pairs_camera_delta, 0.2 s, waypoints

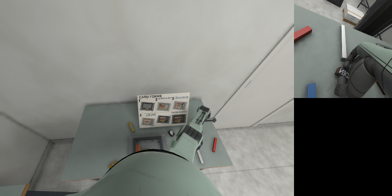R 384 313 948, 8 49 87, -39 81 -43, 14, tips 22 33 129, 23 80 131, 8 53 89, -13 48 80. Base. Head 10 50. Camera 939, 0 -64 -77

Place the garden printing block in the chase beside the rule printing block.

position x=+0 y=+0 z=+0 grip=-7 thumb thumb_x=+0 thumb_y=+5 thumb_z=+0 index index_x=+1 index_y=-5 index_z=+0 middle middle_x=+0 middle_y=+0 middle_z=+0 ring ring_x=+0 ring_y=+0 ring_z=+0 | base forward=+0 left=+0 turn_left=+0.0
